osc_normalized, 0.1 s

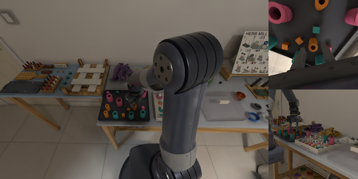R 401 150 869, 0 0 -100, 68 -73 0, 41. Base. Head 0 50. Camera 17 154 1472, 64 0 -77, 0 -100 0

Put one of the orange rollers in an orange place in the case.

[0.002, 0.000, -0.037, 0.000, 0.000, 0.000, 0.26, 0.000, 0.000, 0.000, 0.000, 0.000]
